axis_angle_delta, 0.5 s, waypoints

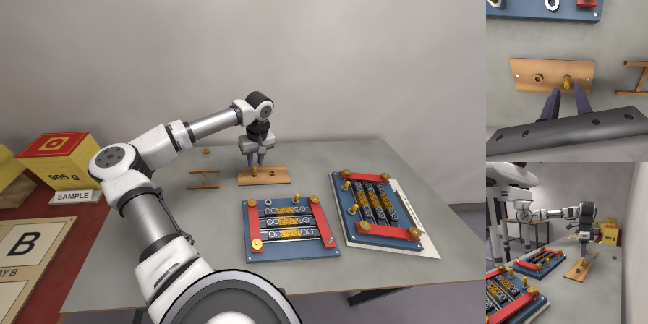R 705 -125 77, 0 0 -100, -19 98 0, 27. Base. Camera 250 -12 552, 70 -11 -71, -15 -99 0

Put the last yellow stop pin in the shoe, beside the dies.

position: 0.0 -0.1 -3.6
base: 0.0 0.0 0.0
